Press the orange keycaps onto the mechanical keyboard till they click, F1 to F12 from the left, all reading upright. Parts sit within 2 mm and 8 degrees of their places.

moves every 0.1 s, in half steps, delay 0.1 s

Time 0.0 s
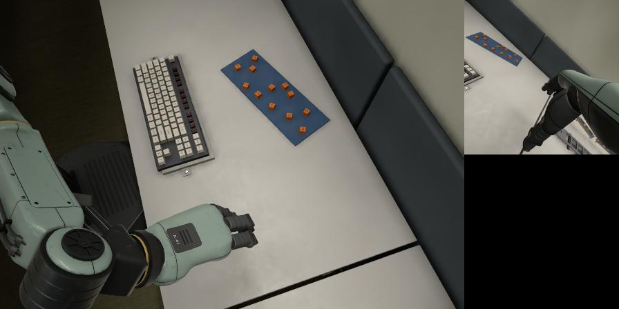C564 R474640282500600500589500545115t519487648i527625649m505626650r484626645e394590329

hold
R500504500
R500512500e500512500
R500524500e500528500
R500536500e500540500
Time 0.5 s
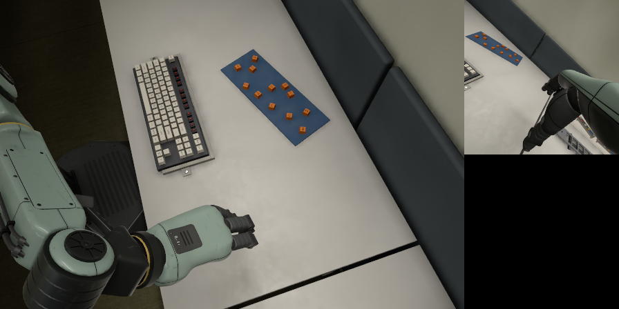C564 R474642282500600500589500545115t519487648i527625649m505626650r484626645e394590329

R500546500e500544500
R500554500e500544500
R500550500e500544500
R500544500e500544500
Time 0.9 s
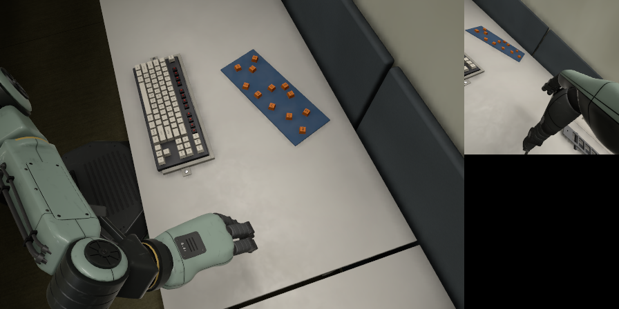C564 R474653282500600500589500545115t519487648i527625649m505626650r484626645e394600329

R500540500e500544502
R500544502e498544502
R500544502e500542500
R500540500e500542500
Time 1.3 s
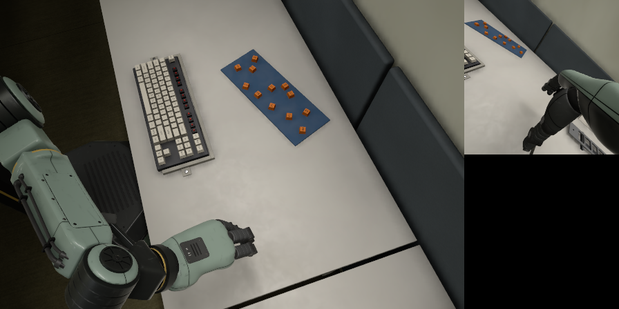C564 R474663282500600500589500545115t519487648i527625649m505626650r484626645e394609329

R500540500e500542500
R498538500e500542500
R498540500e500540500
R500540500e500540500
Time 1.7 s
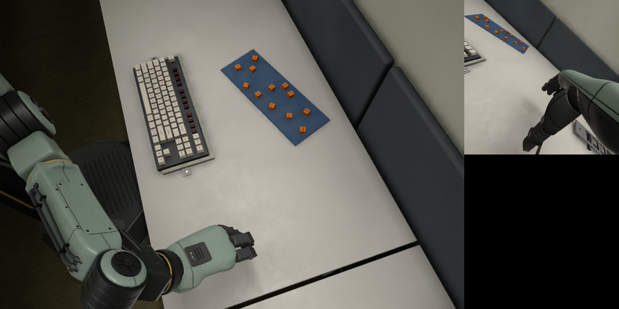C564 R474672282500600500589500545115t519487648i527625649m505626650r484626645e393619329

R500538500e500540500
R500530500e500540500
R500520500e500534500
hold
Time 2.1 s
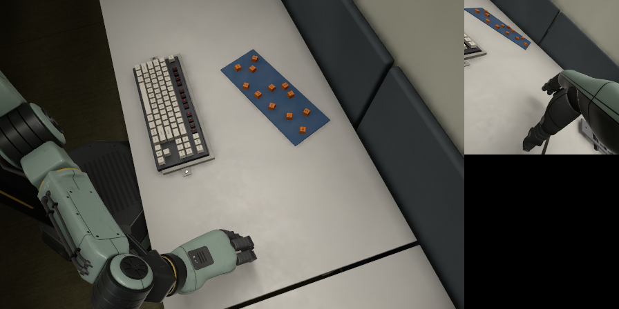C564 R474680282500600500589500545115t519487648i527625649m505626650r484626645e393628329

hold
hold
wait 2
Rm500499500
Ri498500500m500482499r500490501
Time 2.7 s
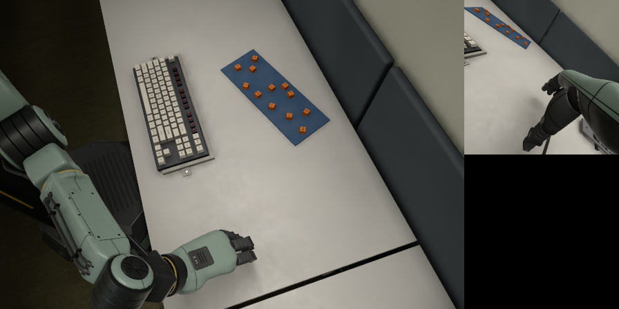C564 R474680282500600500589500545115t519487648i527625649m505626650r484626645e394630329

Ri495500500m500452485r500456495
Ri493500499m502436458r502427464
Rm503450445r503439441
Rm503477458r503470447
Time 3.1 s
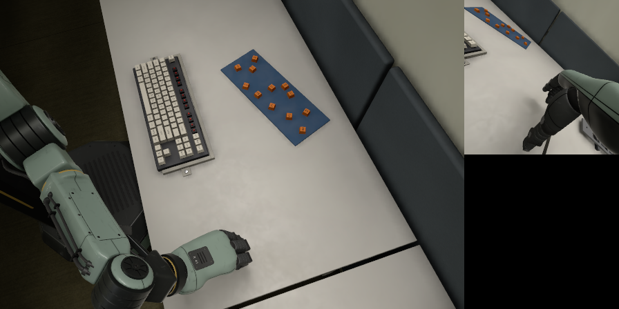C564 R474680282500600500589500545094t519487648i522625649m505576632r484578637e394630329

Rm501494481r501494473
Rm500499494r500499492
Rr500501494
hold
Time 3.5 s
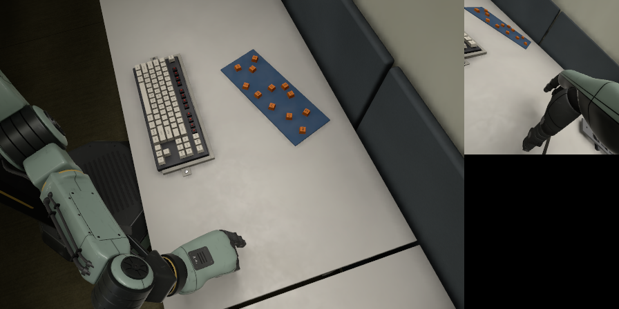C564 R474680282500600500589500545082t520487647i520625648m508553591r486547584e394630329

hold
hold
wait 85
R504502508500498500500t500501501i500493502
R509502516498496498500t500504501i500489502
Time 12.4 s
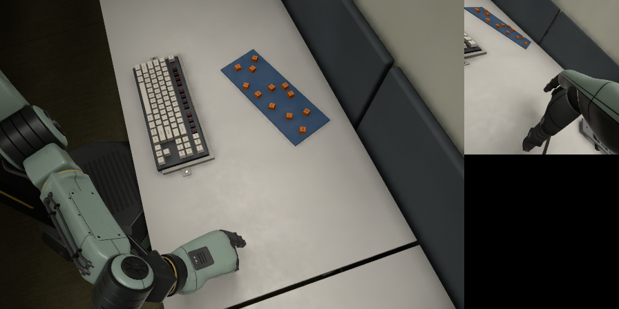C564 R474680282500600500589500545083t520487647i520625648m508553590r487549580e394630329

R515504529496492498500t500508501i500487501
R522506543496488498500t500510501i500489500
R528510555494486496500t500510501i500490500
R534510563494484494500i500490498
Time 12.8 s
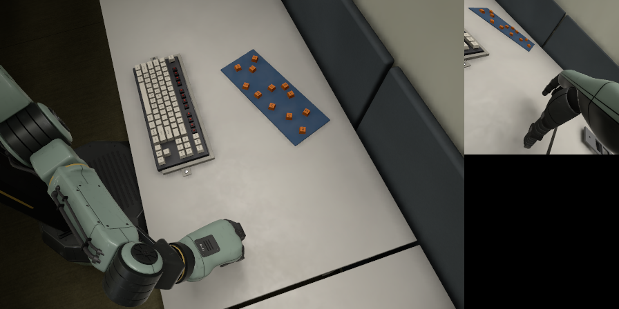C564 R477681288501600498586500551069t520493648i520610650m508553590r487549580e395632333

R536510569494482494500t500505499i500489492
R536508569494480494500t500503498i501490486
R534510569494482494500t500506499i502491483
R534510567494482494500t500508499i502491489
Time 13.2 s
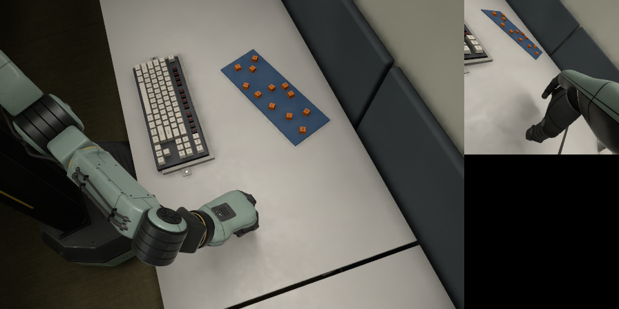C564 R485683302506600493579500562052t520503649i520595642m508553590r487549580e397636340

R536510567496482492500t500509495i501491495
R536510567496482492500t500511488i501490499
R534510569496482492500t501511482i501490500
R534506569494482492500t502511485i501495500
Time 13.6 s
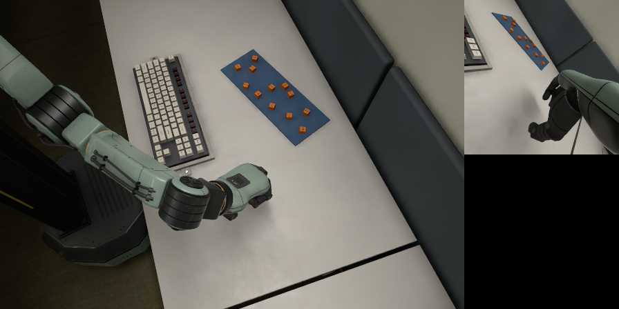C564 R493686317512599490569499572034t520515644i523583631m508553590r487549580e400639348

R536502567494480492500t502510492i501495500
R536500567496480492500t501510497
R534500567498482492500t500508499i500497500
R534500569496482492500t500506500
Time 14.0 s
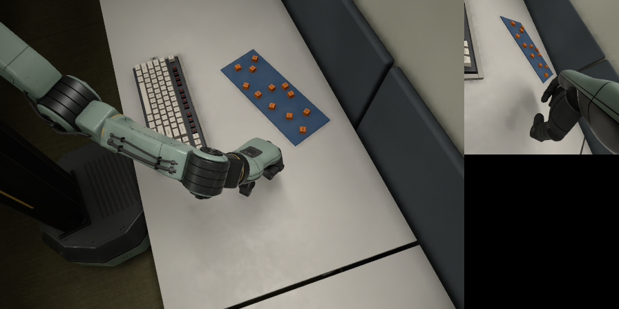C564 R501686332519597488558499582017t522528629i524576631m508553590r487549580e403639354

R534500569496482492500t500503500
R534498567496482492500t500503500
R534498567498482492500t500503500
R536500567498482492500t500500499i500499499
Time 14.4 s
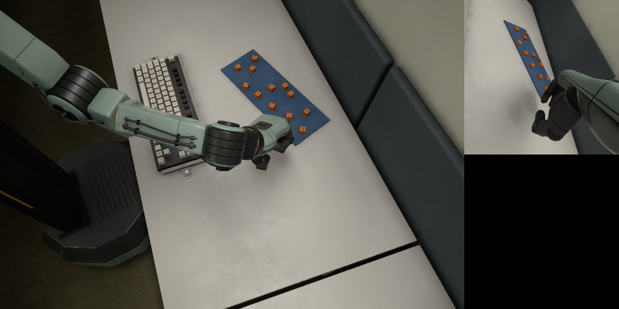C564 R509686347527596487546499589010t522535629i524575631m508553590r487549580e407639360

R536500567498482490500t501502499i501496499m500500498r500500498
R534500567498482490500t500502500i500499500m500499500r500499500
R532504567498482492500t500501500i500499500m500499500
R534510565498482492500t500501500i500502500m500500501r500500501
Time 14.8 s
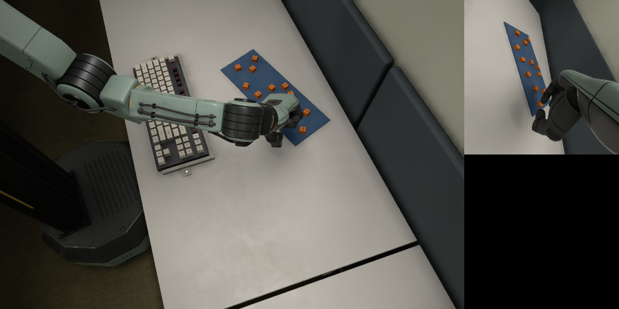C564 R518686362534593490533498594006t522537628i524573630m508552588r487549579e412636366

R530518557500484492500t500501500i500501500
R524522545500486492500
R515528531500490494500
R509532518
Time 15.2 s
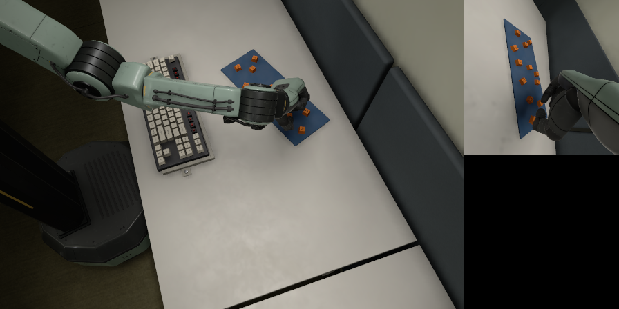C564 R525690375540591493521498598006t522538629i524574630m508552589r487548580e417632370

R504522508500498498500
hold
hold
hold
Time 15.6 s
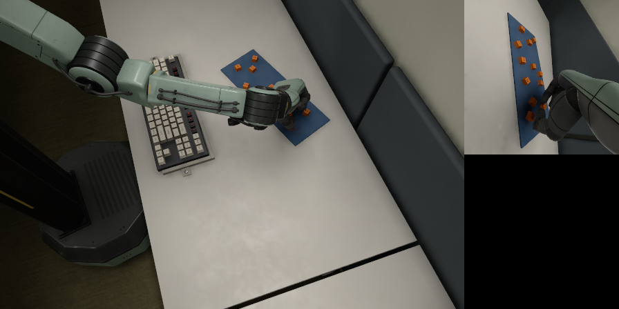C564 R526695377542591494518498598006t522538629i524574630m508552589r487548580e419631371

R492508510
R489516520
R491520518
R496518508t500501500i500499500
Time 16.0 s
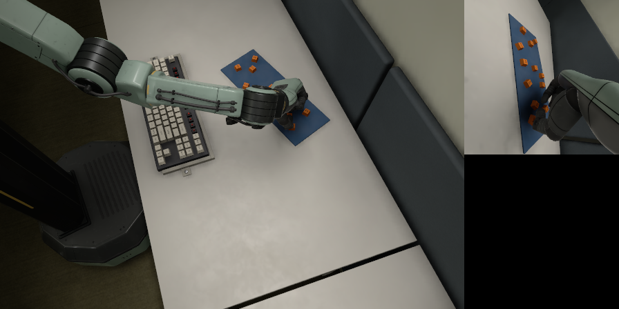C564 R525696380542591494519498598006t522538629i524574630m508552589r487548580e417633372

R500512502t500505500i500495500
hold
R500502500i501495500
Rt500503500i501495500
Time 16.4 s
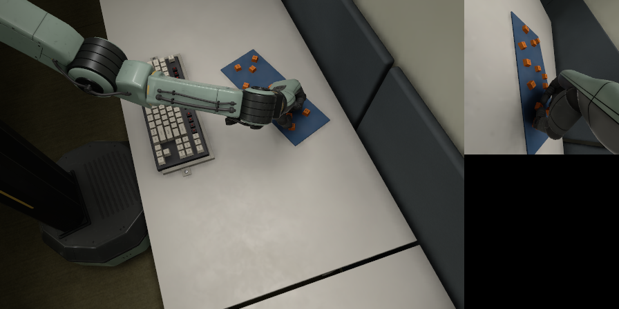C564 R525699380542591494519498598000t522542629i524570630m508552589r487548580e417633372

Rt500500499i500498499
R500502500t500502498i500497498m500500496r500500497
R500502500r500500496
R500494500t501504498i501496498m500500496
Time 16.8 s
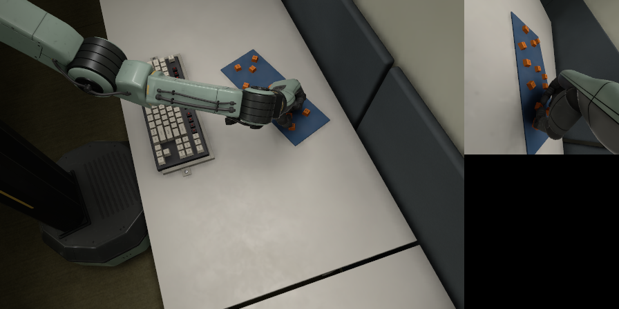C564 R524699381542591494519498598000t522541629i524569631m508552588r487549579e417633372

R500488500500504500500m500500496r500500497
R500488500500514500500m500500496r500500497
R500494502500524500500m500500496r500500497
R500498502500538500500m500500496r500501497
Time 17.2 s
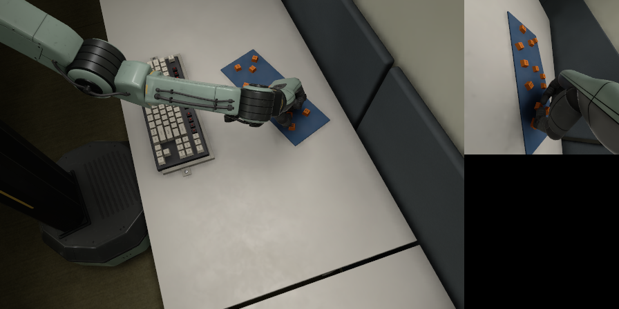C564 R524697380541591492523498597000t523541628i525569631m508552583r487549574e415635373

R502498502500550500500
R502500500500556498500m500501498r500501497
R502500502498556498500
R500500500498556500500
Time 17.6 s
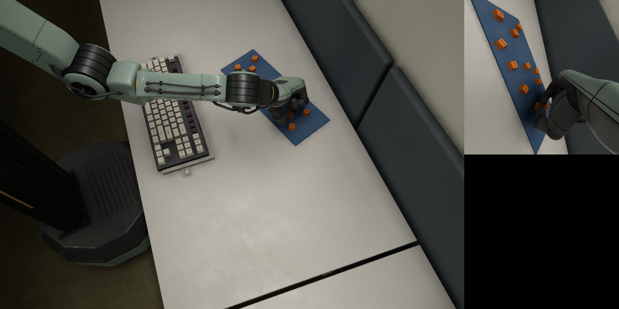C564 R525697380536591479555498583001t523541628i525569631m508553579r487550571e406644379

R502498502498554498500
R502500502498552498500
R500500500498552500500
R500500500498552500500
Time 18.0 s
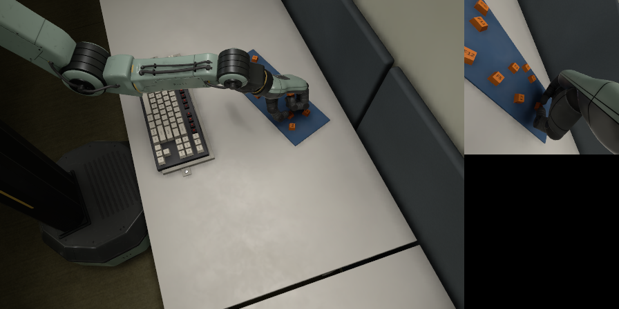C564 R524697380524591466584498554001t523541628i525569631m508553578r487550570e402648385

R502500500498552500500
R502500500498552500500
R502500500498554500500
R500500500498556500500
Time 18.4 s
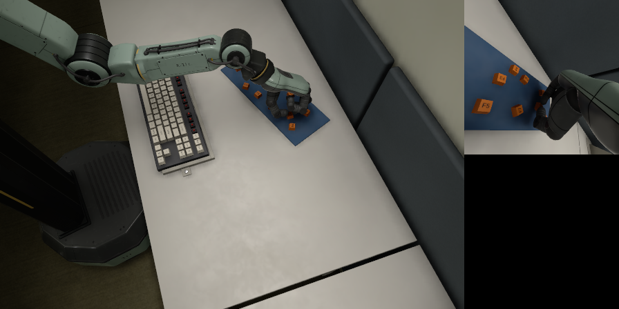C564 R524697379509591459599498517001t523541628i525569631m508553578r487550570e404647391

R500500500498554500500
R502502500498548500500
R500502498498538500500
R500502500498526500500
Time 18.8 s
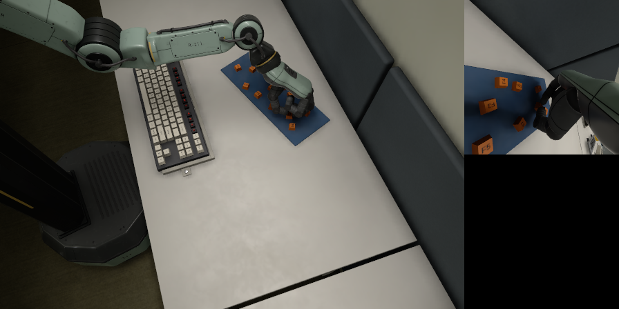C564 R523698379492591459597498477001t523541628i525569631m508553578r487550570e412640397

R500504500498514500500
R500506500
R500504500500500502500t500502499i500498499r500501500
R500502500t500501500i500499500r500501500
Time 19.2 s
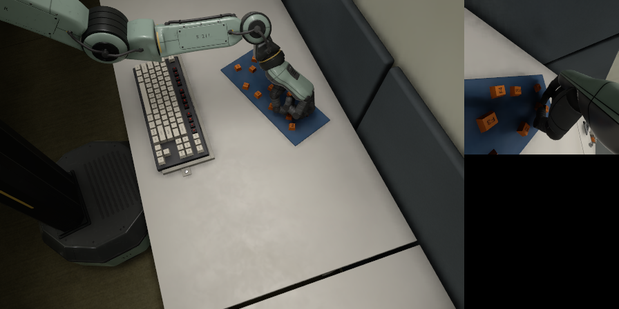C564 R523699379487591460594498465001t523541628i525569631m508553578r487550570e415636399

R500500500500500500500t500499500i500501500r500499500
Rr500499500
Rt500498500i500502500
Rt500497500i499505500m500499504r500499504
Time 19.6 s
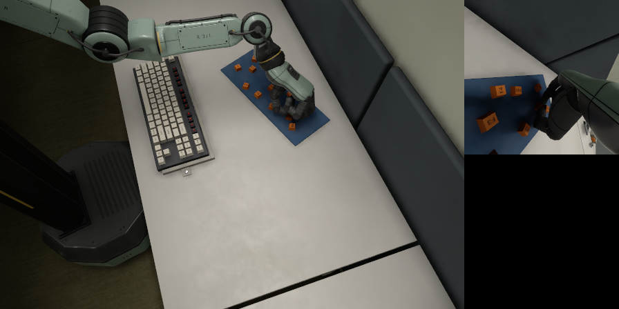C564 R523699379487591460594498465002t523541629i525570631m508553578r487550570e416636398

Rt500498500m500500507r500499507
Rm500499508r500499507
Rm500500506r500500505
Rr500500503
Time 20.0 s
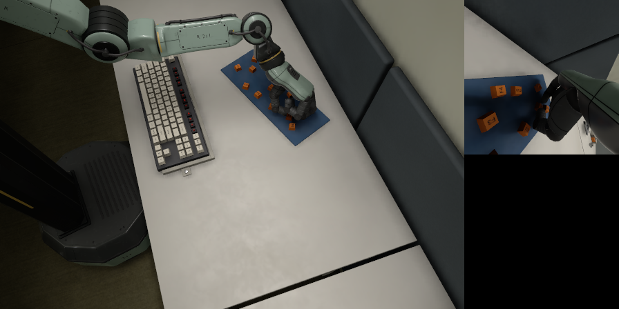C564 R523699379487591460594498465006t522538629i524575631m508553585r487548576e416636398

Rm500500503r500500502
hold
Rr500500501
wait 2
R500492500
R500484500
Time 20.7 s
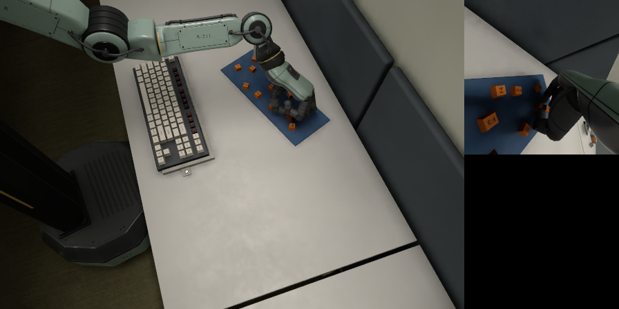C564 R523699379487591460594498465006t522538629i524575631m508552589r487548579e416636398

R500484500502494500500
R498488500502488500500
R498490498502476500500
R500494496504464500500
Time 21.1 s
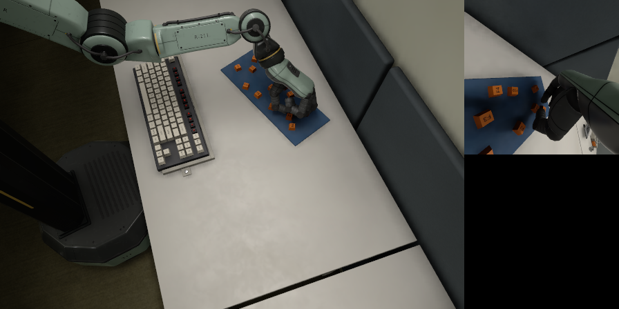C564 R523696379489591460595498470006t522538629i524575631m508552589r487548580e414638398

R500496494506454498500
R500496494506448498500
R500498494506446500500
R500500494508444502500
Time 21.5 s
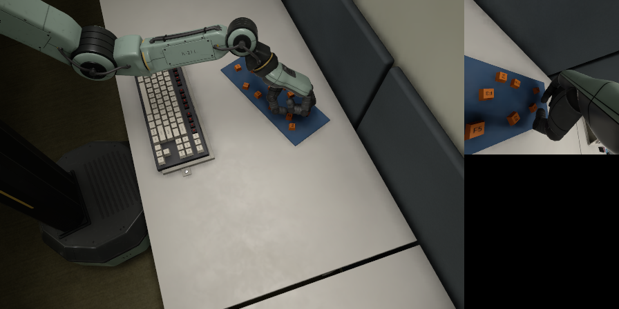C564 R524695378503592461600498503006t522538629i524575631m508552589r487548580e406645392

R500502494508444502500
R500500494508446502500
R500500494508446504500
R502500496506444504500
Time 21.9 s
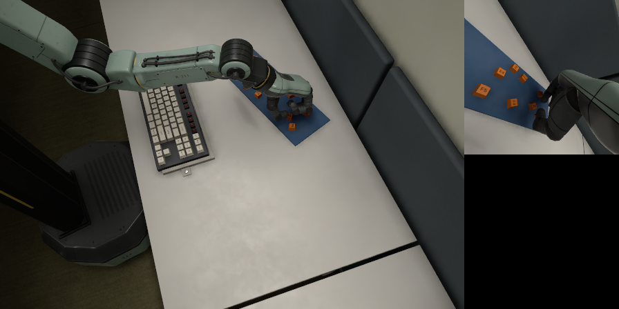C564 R524695377516594469590498543006t522538629i524575631m508552589r487548580e404647385

R502500496506442504500
R500500494508442506500
R500498494506444506500
R500496494504452506500
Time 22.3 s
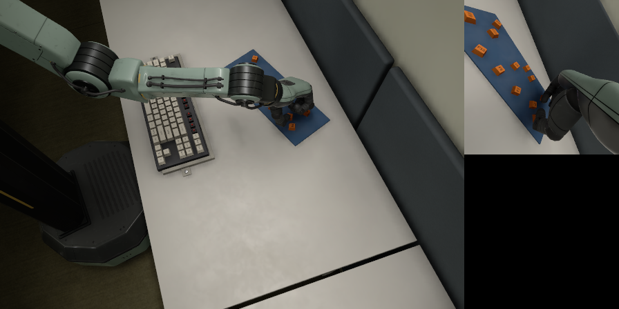C564 R525695377524595482564499577006t522538629i524575631m508552589r487548580e411640377

R500496496504464506500
R500498498502476504500
R500500500502486504500
R498500500
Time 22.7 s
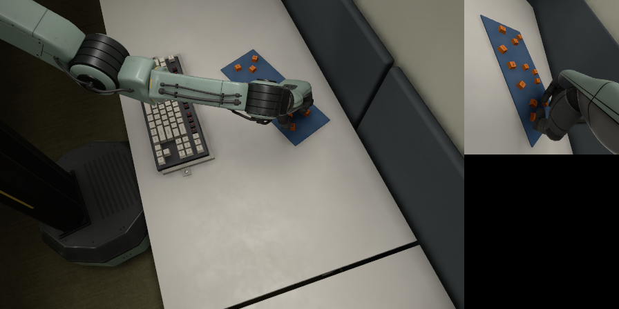C564 R525694377525596491539498592006t522538629i524575631m508552589r487548580e420629371

hold
R500500500500500500500
hold
hold
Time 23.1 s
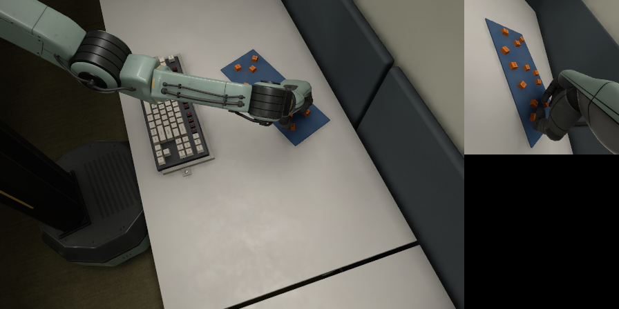C564 R525694377524597492537498593006t522538629i524575631m508552589r487548580e421627371

R498510512
R497520522
R499524520
R500518510t500501500i500498500
